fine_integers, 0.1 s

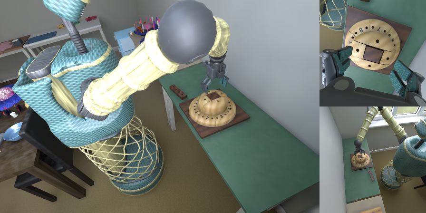R 671 -114 205, 1 -1 -100, 98 18 0, 105. Base. Camera 335 -764 803, 1 71 -71, 97 -17 -15
67056,-11402,20542,20010,24072,-69,10471,0,0,0

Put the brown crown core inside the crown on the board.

67172,-11469,23516,20040,24074,-75,11156,0,0,-1
